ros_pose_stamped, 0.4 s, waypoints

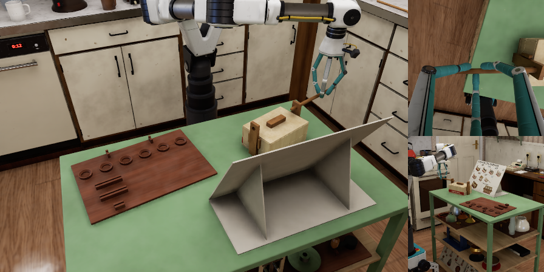R 570 208 112, 1 -4 -100, -33 -94 3, 19, tips 0 -18 199, 15 9 200, -11 6 202. Base. Camera 1342 -627 737, -72 34 -60, 45 89 -3
pose: {position: {x: 0.5704, y: 0.2084, z: 0.1122}, orientation: {x: 0.985, y: -0.169, z: 0.009, w: 0.017}}
gripper: {position: 0.0191}
thumb: {thumb_x: 0.0000, thumb_y: -0.0180, thumb_z: 0.1989}
index: {index_x: 0.0155, index_y: 0.0088, index_z: 0.2001}
middle: {middle_x: -0.0105, middle_y: 0.0058, middle_z: 0.2016}
base: {forward: 0.0000, left: 0.0000, turn_left: 0.000}

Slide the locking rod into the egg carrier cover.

pose: {position: {x: 0.5820, y: 0.1448, z: 0.1122}, orientation: {x: 0.985, y: -0.169, z: 0.006, w: 0.021}}
gripper: {position: 0.0043}
thumb: {thumb_x: 0.0000, thumb_y: -0.0170, thumb_z: 0.1988}
index: {index_x: 0.0126, index_y: 0.0100, index_z: 0.1995}
middle: {middle_x: -0.0030, middle_y: 0.0017, middle_z: 0.1992}
base: {forward: 0.0000, left: 0.0001, turn_left: 0.000}
